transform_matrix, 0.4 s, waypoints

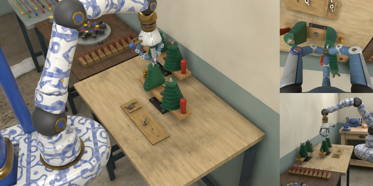R 468 283 210, 0 0 -100, 0 100 0, 15, tips 0 -16 132, 13 7 132, -13 7 132. Base. Camera 257 -822 1040, 10 74 -67, 97 -21 -10
matrix: -1.000 0.003 0.003 0.468 0.003 1.000 -0.004 0.283 -0.003 -0.004 -1.000 0.210; gripper: 0.015; thumb: 0.000 -0.016 0.132; index: 0.013 0.007 0.132; middle: -0.013 0.007 0.132
base: 0.000 0.000 0.000

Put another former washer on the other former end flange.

matrix: -1.000 -0.007 0.004 0.474 -0.007 1.000 0.000 0.290 -0.004 0.000 -1.000 0.213; gripper: 0.000; thumb: 0.000 -0.015 0.131; index: 0.009 0.005 0.130; middle: -0.009 0.005 0.129
